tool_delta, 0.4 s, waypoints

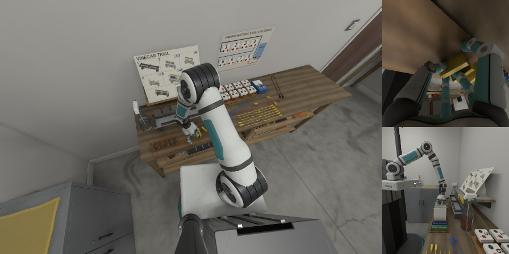R 24 868 464, 33 94 0, 94 -33 1, 17, tips 0 -10 148, 58 -19 147, 11 16 149, -11 17 149, -58 -19 147. Base. Head -5 58. Camera 891, 0 85 53, 100 0 0

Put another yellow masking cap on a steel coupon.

R506506465503502484485t500507496i500500500m500496499r500496499l500500501
